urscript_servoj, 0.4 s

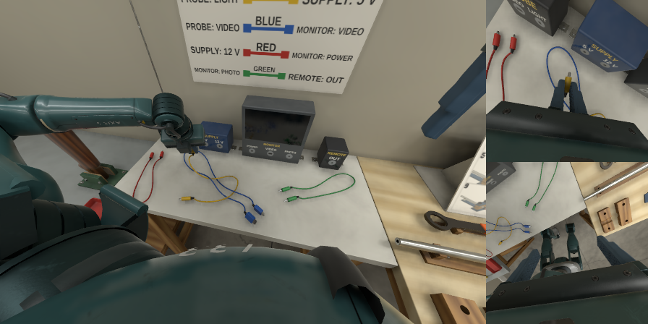R joints 148 38 -107 108 -41 97 -114, 323 -142 1207, 0 0 -100, 0 -100 0, 110. L joints 113 82 -119 131 -117 80 -95, 396 372 935, 36 22 -91, 54 -84 0, 11. Torso joints 372. Base. Head 26 46. Camera 102 36 1301, 62 31 -72, 44 -90 0
servoj([2.5867, 0.6675, -1.8653, 1.8796, -0.7242, 1.7017, -1.9936]) # right
rq_move(0) # right
servoj([1.9652, 1.4347, -2.0789, 2.2884, -2.0460, 1.3893, -1.6628]) # left
rq_move(230) # left
set_torso([0.372])
set_base([0.000, 0.000, 0.0000])
set_head([0.4594, 0.8000])

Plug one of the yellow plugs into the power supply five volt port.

servoj([1.8825, 1.4445, -2.1072, 2.1518, -2.0623, 1.1223, -2.0538]) # left
rq_move(255) # left
